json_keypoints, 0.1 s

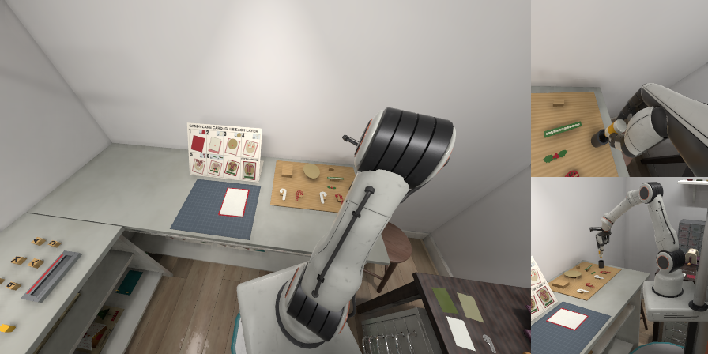R 475 -507 944, 0 -1 -100, 35 -94 1, 11, tips 22 44 176, 22 90 178, 9 62 95, -14 58 84, -30 58 76. Base. Camera 18 131 1566, 66 -20 -72, -29 -96 0
{"arm": {"points": [474.3, -506.2, 1064.2, 469.2, -492.3, 944.1, 480.0, -521.4, 944.3], "thumb": [21.6, 44.0, 176.1], "index": [22.0, 90.1, 177.5], "middle": [9.0, 62.5, 94.7], "ring": [-13.8, 58.0, 83.9], "little": [-30.3, 57.8, 76.0]}, "base": [0.0, 0.0, 0.000]}

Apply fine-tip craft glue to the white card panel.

{"arm": {"points": [482.2, -478.9, 1089.0, 478.5, -469.6, 969.0, 485.5, -488.3, 969.0], "thumb": [21.7, 51.6, 174.0], "index": [22.5, 81.7, 175.6], "middle": [9.0, 62.5, 90.6], "ring": [-13.8, 58.6, 81.2], "little": [-30.3, 58.8, 73.0]}, "base": [-0.2, -0.1, 0.000]}
